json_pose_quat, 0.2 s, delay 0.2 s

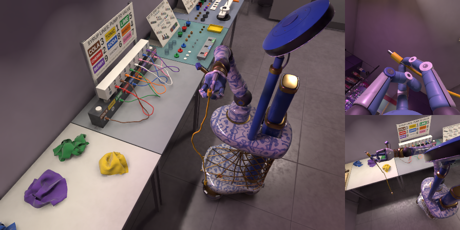R 149 567 1548, -7 97 23, -1 23 -97, 16, tips 0 28 100, 10 4 147, -9 4 147. Base. Camera 9 1226 2169, 27 -62 -74, -92 -39 -1
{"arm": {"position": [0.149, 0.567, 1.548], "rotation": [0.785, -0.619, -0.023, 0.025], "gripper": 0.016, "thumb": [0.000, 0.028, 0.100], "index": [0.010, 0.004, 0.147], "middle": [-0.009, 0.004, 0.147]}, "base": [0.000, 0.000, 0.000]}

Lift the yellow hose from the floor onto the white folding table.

{"arm": {"position": [0.177, 0.554, 1.551], "rotation": [0.787, -0.617, -0.002, -0.005], "gripper": 0.002, "index": [-0.001, 0.002, 0.143], "middle": [0.002, 0.003, 0.142]}}
